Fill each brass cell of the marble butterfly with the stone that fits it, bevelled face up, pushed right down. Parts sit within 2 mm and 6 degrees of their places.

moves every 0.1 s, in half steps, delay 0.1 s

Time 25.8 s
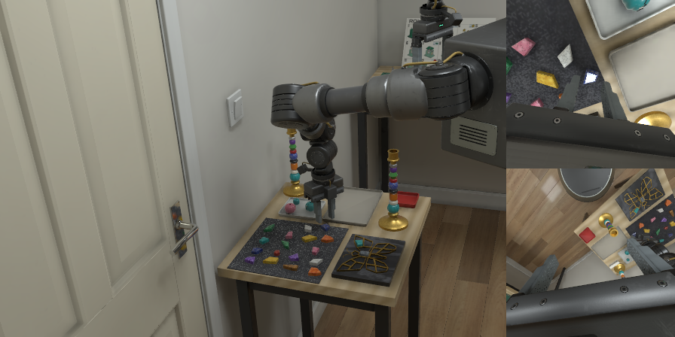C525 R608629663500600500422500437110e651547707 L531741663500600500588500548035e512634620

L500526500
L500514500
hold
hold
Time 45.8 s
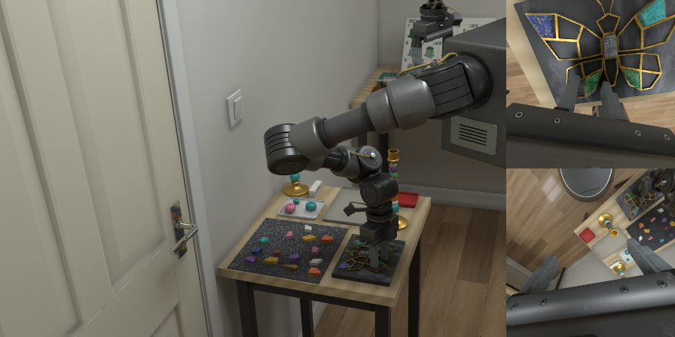C525 R608629663500600500422500437110e651547707 L561741606500600500572500570034e505648594

L483474519500486500500
L464480536500472500500
L440488559500456500500
L421492576500442500500
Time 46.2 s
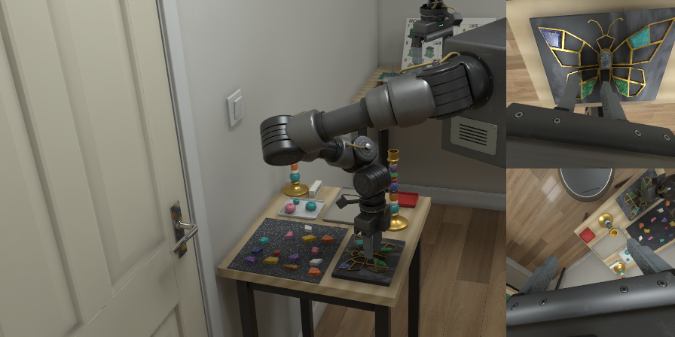C525 R608629663500600500422500437110e651547707 L554737613500600500557500582034e502641593

L409496585500434500500e487460492
L408498587500434500500e492470503
L405498593502432499500e498478511
L408500589500432500500
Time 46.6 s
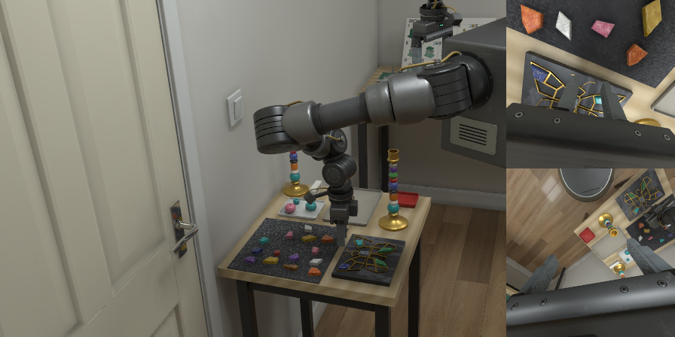C525 R608629663500600500422500437110e651547707 L535736632500600500511500599034e500635593

L413502585501436502500
L428508572501446502500
L446512553501460502500
L466512531501476502500
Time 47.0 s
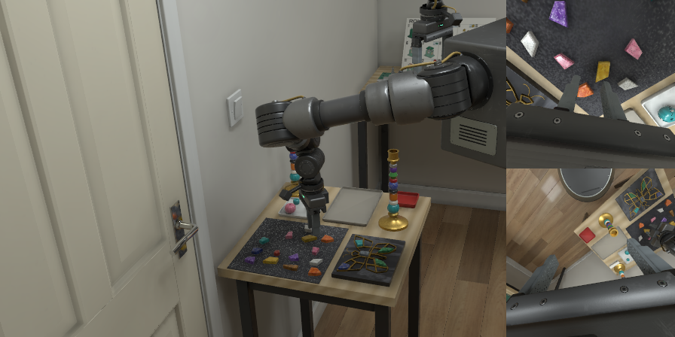C525 R608629663500600500422500437110e651547707 L519738647500600499471501596034e502635599

L486506514503490501500
hold
L499498498500500500500
hold
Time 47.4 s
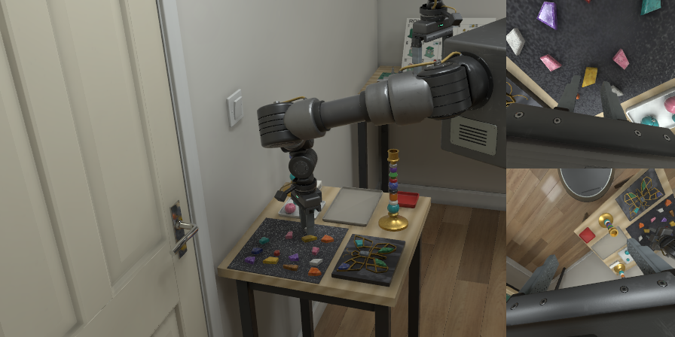C525 R608629662500600500422500437110e651547707 L517738649500600500467500594034e502636600

L500500500
L503506501
L502520499
L500530500
